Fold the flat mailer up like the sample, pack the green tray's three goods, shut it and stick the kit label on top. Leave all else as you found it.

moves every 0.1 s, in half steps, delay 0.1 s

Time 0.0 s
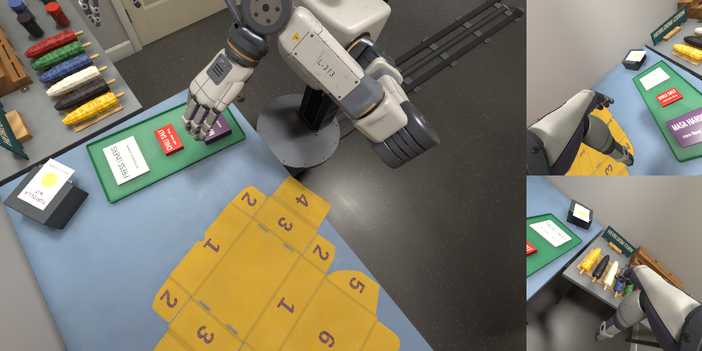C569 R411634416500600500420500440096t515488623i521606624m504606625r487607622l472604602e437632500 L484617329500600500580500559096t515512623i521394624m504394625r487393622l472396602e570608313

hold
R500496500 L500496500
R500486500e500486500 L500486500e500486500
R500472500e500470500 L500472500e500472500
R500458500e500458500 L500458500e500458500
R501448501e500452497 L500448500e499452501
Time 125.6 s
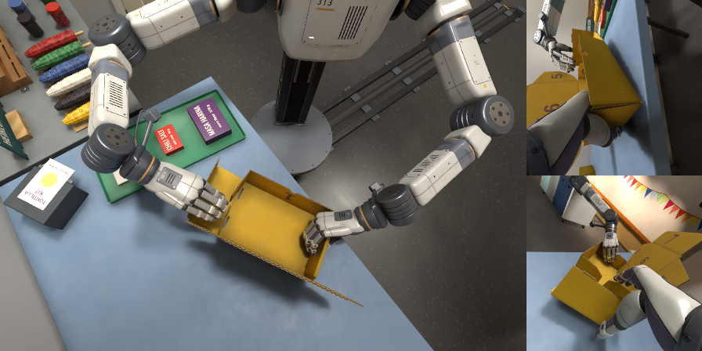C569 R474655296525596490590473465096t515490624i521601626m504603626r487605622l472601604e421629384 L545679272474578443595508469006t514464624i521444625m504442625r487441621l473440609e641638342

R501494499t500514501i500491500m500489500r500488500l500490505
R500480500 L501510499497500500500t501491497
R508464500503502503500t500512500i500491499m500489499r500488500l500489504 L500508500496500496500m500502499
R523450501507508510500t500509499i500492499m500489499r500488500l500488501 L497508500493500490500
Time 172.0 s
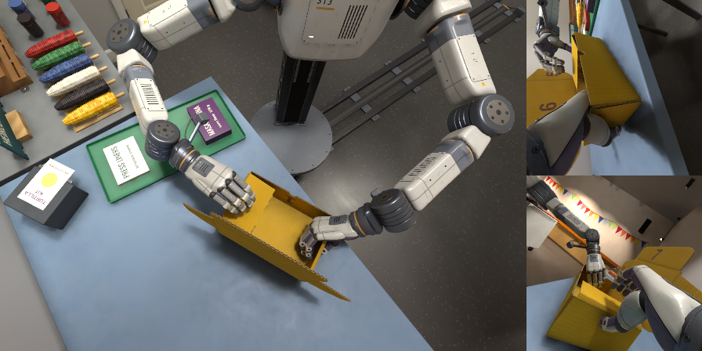C569 R496659298553576463563435457057t515507624i521577626m504581626r488576622l473578609e420642396 L544679269480577440592493461004t513462623i521443624m504442624r487437620l473440609e635633339

R506512495516500521500
R507514493517500525500t501509500i500496499m500497500r500496500l500497500
R507514493519500526500m500496500l500496500 Lm500508496
R507514493520500528500t501508500r500496500
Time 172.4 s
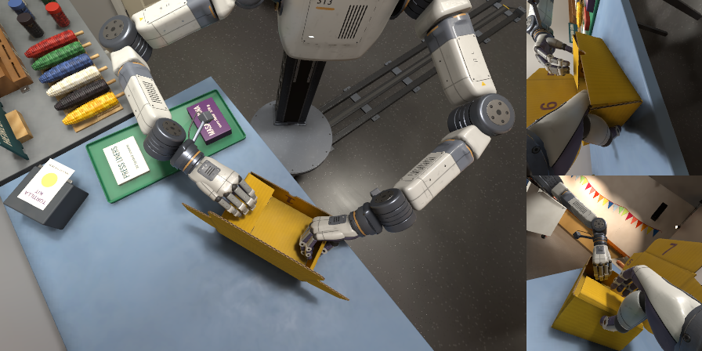C569 R497661297543586471571448451054t514509624i521577625m504579625r488576622l473578609e420638392 L544679269480577440592493461004t513462623i521443624m504442624r487437620l473440609e635633339

R506516495519500526500i500498500l500498500
R505518493517500525500t501508499i500498500m500498500r500498500l500498500
R503522494515500522500t501508499i500497500m500497500r500497500l500497500
R504524496513500518500t501509499i500496500m500496500r500497500l500497500
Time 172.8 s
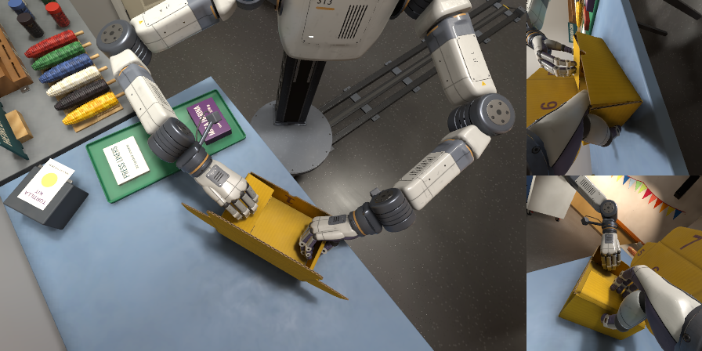C569 R497664297526595482578468446047t514513624i521573625m504576625r488572622l473574609e422636385 L544679269481577440592493461004t513462623i521443624m504442624r487437620l473440609e635632339

R503526497511500515500t501509500i500496500m500496500r500497500l500497500
R502526496508500512500t501510500i500496500m500497500r500497500l500497500
R500526497508500509500t501511499i500496500m500497500r500497500l500497500
R499526499505500506500t501513498i500495499m500496499r500497500l500496500
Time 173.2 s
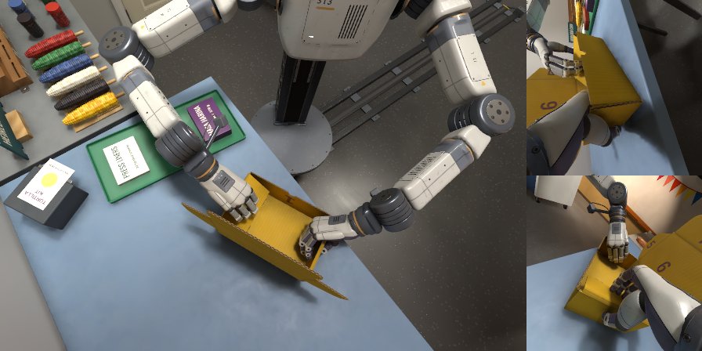C569 R497668297515598489581481444038t515516624i521568625m504571625r488568622l473570609e424636381 L544679269481577440592493461004t513462623i521443624m504442624r487437620l473440609e635632339

R499526499505500506500t501514498i500495499m500496500r500498499
R500526497505500506500t501514498i500495499m500496500r500498499l500497500
R502524496505498506500t501513498i500495499m500496500r500497499l499497500
R500522494504498504500t502515497i500495499m500496499r500499500l499497500
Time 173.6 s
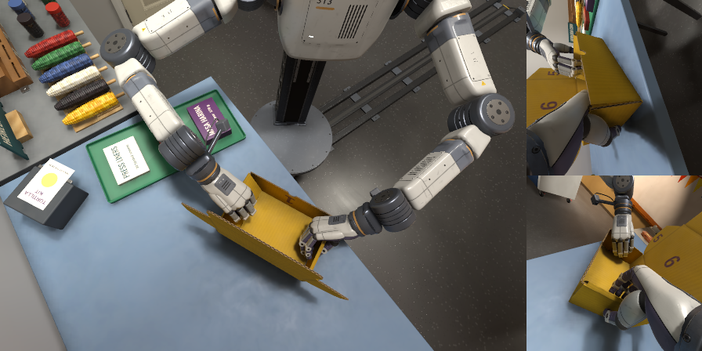C569 R496672298510599493582488443027t515522624i521562624m504566625r488565621l473566609e425637379 L544679269481577440592493461004t513462623i521443624m504442624r487437620l473440609e635632339

R499520496504500504500t502516496i500495499m500496499l500497500
R500518494504500504500t502517496i500495499m500497499r500499500
R500516494504500504500t501517496i500495499m500497499l500498500
R500514494t501517496i500495499m500497500l500498500
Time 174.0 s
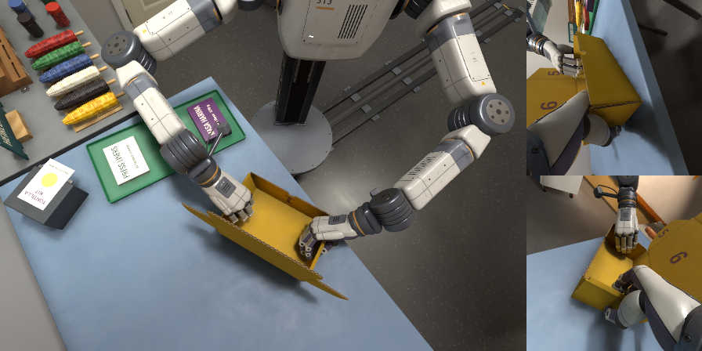C569 R494674298507600496582492443019t515527623i521558623m504562624r488564621l473563609e425637379 L544679269481577439592493461004t513462623i521443624m504442624r487437620l473440609e635632339

R500514494503500503500t501517496i500495499m500497500r500499500l500498500
R500512494503498503500t501518495i499494499m500497500r500499500l500498500
R500512494504498504500t501519494i499493498m500496499l500497500
R499512493504500504500t501520494i499492498m500496499r500498500
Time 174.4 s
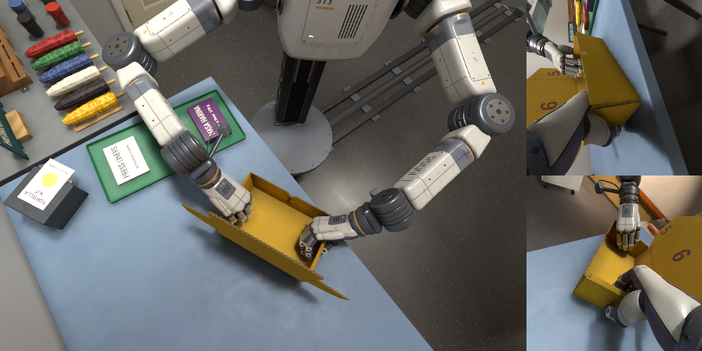C569 R494675298504600498582495443012t516530623i521556623m504559623r488562621l473560609e426637377 L544679269481577439592493461004t513462623i521443624m504442624r487437620l473440609e635632339

R499512493501500504500t501521493i500491497m500496499l500497500
R500510494491498505500t501522493i500490497m501495499l500498499e494494505
R500510497481496506500t501524492i500489496m501494498r500498500l500497499
R500510500471496510500t501525491
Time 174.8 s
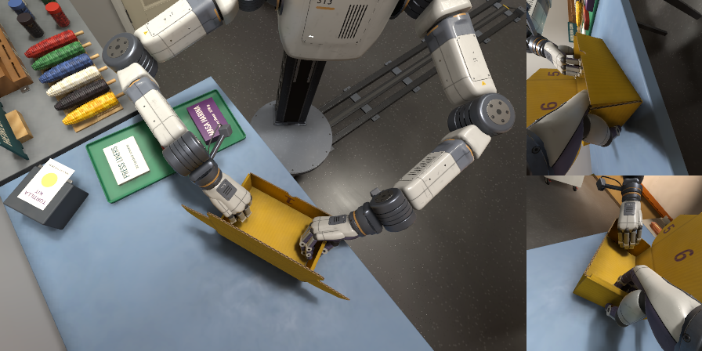C569 R493675298500600495583497444009t516532623i521554624m504557624r488561621l472558609e425636378 L544679269481577439592493461004t513462623i521443624m504442624r487437620l473440609e635633339

R500510500467496511500i499489496r500498499
R500512500464494511500t501525490i498488495m500494498r500498499l501498500
R500512500463494512500t501526489i498487494m500494497l502498500
R499510501463494512500
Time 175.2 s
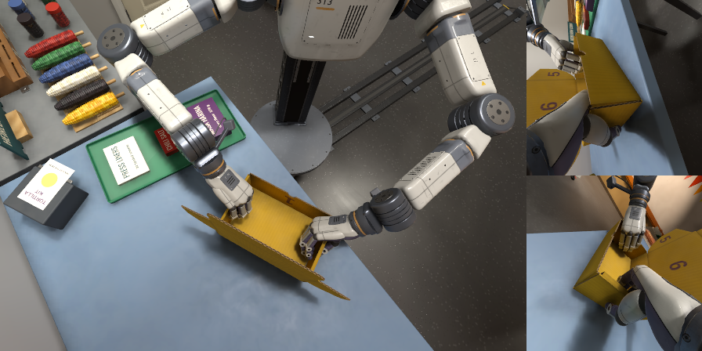C569 R493675298493596472585491448007t515534623i520554624m505556624r488558620l472558609e422635385 L544679268481577439592493462004t513462623i521443624m504442624r487437620l473440609e635632339

R497510500463494512500t502527489i500486494m500493497r500499500l502497499
R497510500463494512500
R497508500463494512500t503529487i500482493m500490496r500498500l500497499
R497508500468494510500t503527488i500483493
